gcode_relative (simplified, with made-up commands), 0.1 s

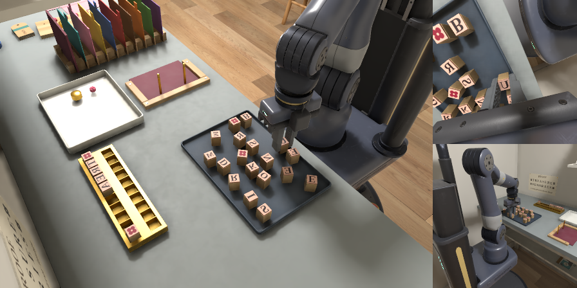R 290 80 830, 0 0 -100, -99 17 0, 19. Base. Camera 706 423 1390, -39 -55 -74, -82 58 0

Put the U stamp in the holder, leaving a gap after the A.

G91 G1 X0.0 Y0.7 Z12.7 A0.0 B0.0 C0.0 S15.1
